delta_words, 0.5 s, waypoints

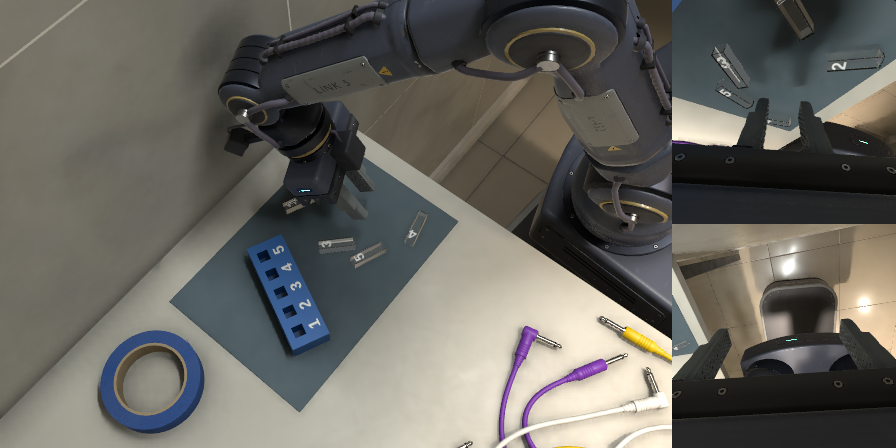R 194 539 713, 0 100 0, 70 0 71, 110. L 14 756 416, 45 88 -11, 24 0 97, 30. Camera 799, -2 89 45, 100 2 0

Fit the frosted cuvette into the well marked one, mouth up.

R down 1 tipaway 0 L left 46 down 1 near 49 ccw 21 tipright 4
